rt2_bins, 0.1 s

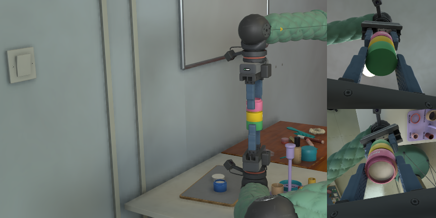R 588 360 371, 0 0 -100, 22 -98 0, 46. L 590 360 303, 0 0 100, -37 93 0, 44. Camera -227 1612 717, 67 -71 -23, -74 -68 -4

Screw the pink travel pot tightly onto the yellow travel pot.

0 128 128 128 128 128 86 162 128 129 128 128 129 171 164
